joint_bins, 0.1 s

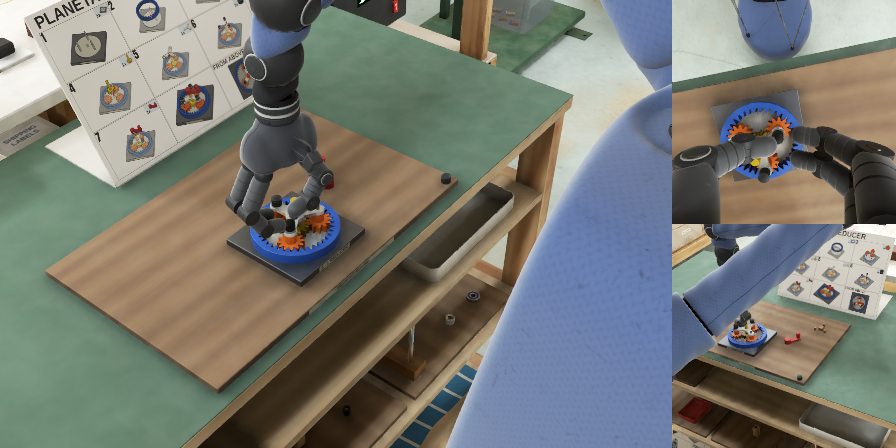R joints 116 22 -110 122 -68 16 108, 591 4 86, -2 2 -100, 14 99 2, 15, tips 0 -20 158, 15 18 160, -15 18 160. Torso joints 615. Camera -186 630 927, 55 -52 -65, -69 -72 -2

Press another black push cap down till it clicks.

128 127 127 128 129 128 129 27 128 128 128 128 128 128 128 128 128 128
